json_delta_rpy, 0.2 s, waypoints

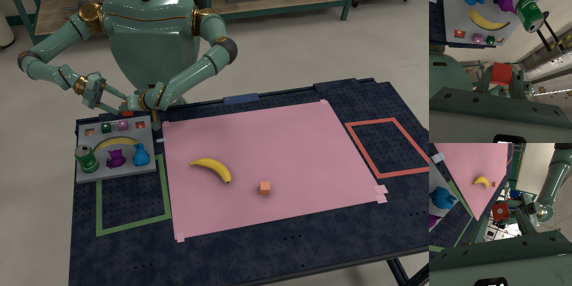R 505 -31 257, 26 92 -30, -32 38 87, 60. L 518 4 250, -31 -72 -62, 55 -67 50, 35. Base. Camera 1405 399 1170, -63 -6 -77, -9 100 -1

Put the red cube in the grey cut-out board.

{"right": {"position": {"x": 5.7, "y": 16.1, "z": -5.1}, "rotation": {"roll": 0.1, "pitch": -0.1, "yaw": -0.2}}, "left": {"position": {"x": -0.2, "y": -0.1, "z": 0.2}, "grip": 0.22}, "base": {"forward": 0.1, "left": -0.2, "turn_left": 0.0}}
